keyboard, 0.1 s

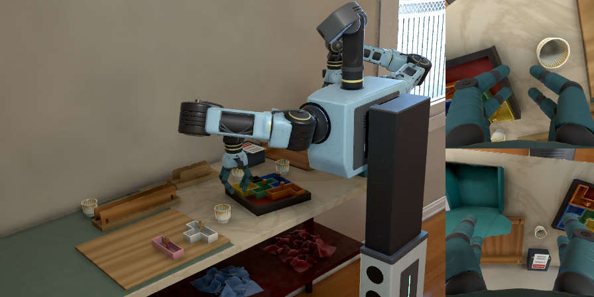R 388 572 2002, 0 100 0, -72 0 -69, 112, tips 19 -66 131, 19 66 131, -19 66 131, -19 -66 131. L 3 767 1713, 2 100 1, -98 2 -22, 26, tips 19 21 131, 19 -21 131, -19 -21 131, -19 21 131. Base. Camera 872, -2 34 94, 100 6 0

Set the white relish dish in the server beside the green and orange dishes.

L> a19 s20 q4 x1
